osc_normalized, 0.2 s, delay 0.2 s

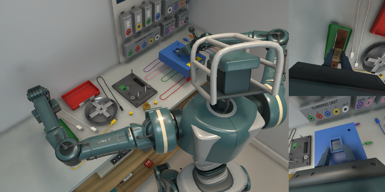R 585 -73 180, 61 34 -71, 49 -87 1, 41. L 318 655 104, 0 0 -100, 49 -87 0, 23. Base. Camera -384 357 1003, 64 -14 -76, -23 -97 -2

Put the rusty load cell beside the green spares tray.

[0.000, 0.000, 0.000, 0.000, 0.000, 0.000, 0.44, -0.086, 0.189, -0.135, 0.000, 0.000, 0.000, 1.00, 0.000, 0.000, 0.000]
